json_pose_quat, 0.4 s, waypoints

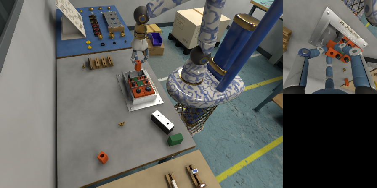R 403 -94 164, 2 -1 -100, -10 99 -1, 24, tips 0 -16 144, 20 9 146, -20 9 145. Base. Camera 653 561 705, -26 -59 -77, -94 33 7
{"arm": {"position": [0.403, -0.094, 0.164], "rotation": [0.009, -0.052, 0.999, -0.003], "gripper": 0.024, "thumb": [0.000, -0.016, 0.144], "index": [0.020, 0.009, 0.146], "middle": [-0.020, 0.009, 0.145]}, "base": [0.000, 0.000, 0.000]}

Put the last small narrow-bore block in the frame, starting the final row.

{"arm": {"position": [0.371, -0.076, 0.153], "rotation": [0.004, -0.011, 1.000, 0.001], "gripper": 0.009, "index": [0.013, 0.007, 0.143], "middle": [-0.013, 0.008, 0.143]}}
